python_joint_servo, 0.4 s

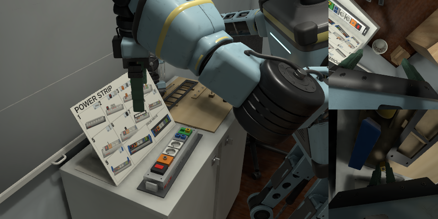R joints 87 52 -98 67 -75 63 86, 509 -393 31, -6 26 -96, -98 -22 0, 13. L joints 123 40 -75 84 -80 115 -133, 509 263 459, 0 0 -100, 0 100 0, 110. Torso joints 473. Base. Camera 457 838 753, 1 -86 -51, -100 1 -2
right.servo_j([1.524, 0.912, -1.704, 1.174, -1.313, 1.108, 1.503])
right.gripper.move(0.013)
left.servo_j([2.143, 0.705, -1.314, 1.463, -1.399, 2.009, -2.319])
left.gripper.move(0.110)
torso.move(0.473)
base.move(0.000, 0.000, 0.000)

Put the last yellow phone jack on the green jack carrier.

right.servo_j([1.630, 0.991, -1.707, 1.315, -1.328, 1.187, 1.579])
right.gripper.move(0.000)
